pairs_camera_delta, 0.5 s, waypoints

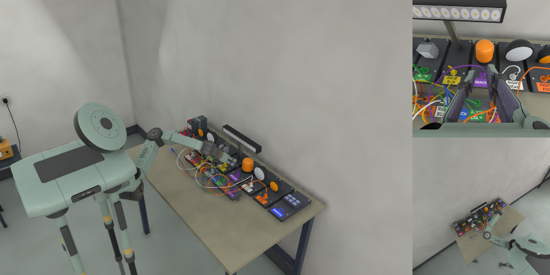R 146 138 1864, 56 32 77, 65 41 -64, 24. Base. Camera 1301, -1 -84 -55

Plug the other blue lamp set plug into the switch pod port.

position x=-122 y=-63 z=+83 rotation rx=-5.5 ry=+18.7 rz=+27.6 | base forward=+0 left=+0 turn_left=+0.0
